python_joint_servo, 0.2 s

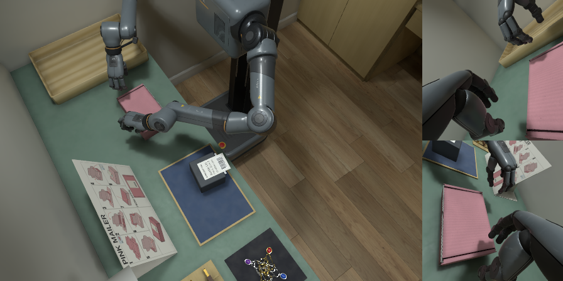R joints 36 63 -44 124 65 -65 10, 512 -130 928, -8 -9 -99, 63 77 -12, 53, tips 17 12 123, 27 82 125, 6 82 124, -16 82 121. L joints 42 63 -62 112 50 -21 10, 598 86 908, 31 -21 -93, -51 79 -35, 31, tips 17 -23 124, 26 -71 125, 6 -70 124, -13 -40 66. Torso joints 665. Base. Camera 684 800 2063, -25 -37 -90, -82 57 -1
right.servo_j([0.633, 1.094, -0.775, 2.159, 1.132, -1.133, 0.180])
right.gripper.move(0.053)
right.move_thumb(0.017, 0.012, 0.123)
right.move_index(0.027, 0.082, 0.125)
right.move_middle(0.006, 0.082, 0.124)
right.move_ring(-0.016, 0.082, 0.121)
left.servo_j([0.725, 1.103, -1.084, 1.953, 0.866, -0.369, 0.181])
left.gripper.move(0.031)
left.move_thumb(0.017, -0.023, 0.124)
left.move_index(0.026, -0.071, 0.125)
left.move_middle(0.006, -0.070, 0.124)
left.move_ring(-0.013, -0.040, 0.066)
torso.move(0.665)
base.move(0.000, 0.000, 0.000)

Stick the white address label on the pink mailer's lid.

right.servo_j([0.652, 1.126, -0.751, 2.119, 1.278, -1.139, -0.024])
right.move_index(0.027, 0.081, 0.125)
right.move_middle(0.006, 0.081, 0.124)
left.servo_j([0.552, 1.251, -1.018, 2.032, 0.844, -0.158, 0.194])
left.move_middle(0.006, -0.071, 0.124)
left.move_ring(-0.013, -0.040, 0.067)
